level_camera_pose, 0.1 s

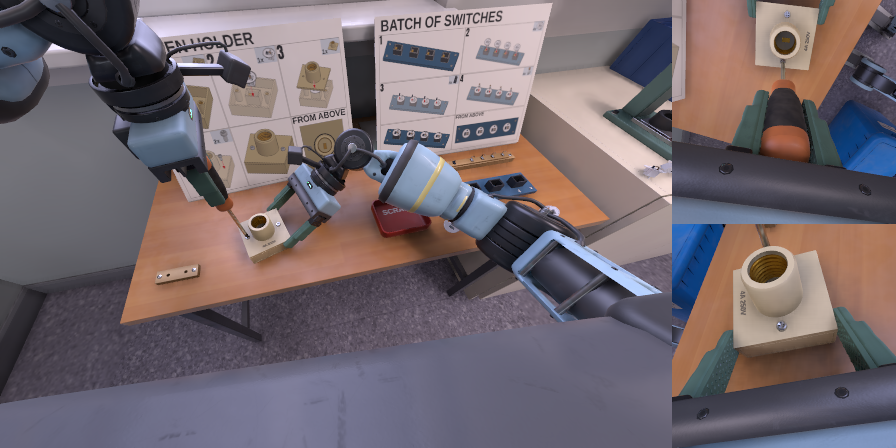R -113 401 257, -71 58 -40, -49 0 87, 86. L -176 246 221, 1 100 0, 37 0 -93, 29. Camera 428, 0 84 54, 100 0 0
R472600314429558460451500587086 L456562305501600500537500407029

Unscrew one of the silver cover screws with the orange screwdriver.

R472600314429557460451500587077 L456563305500600500577500436000
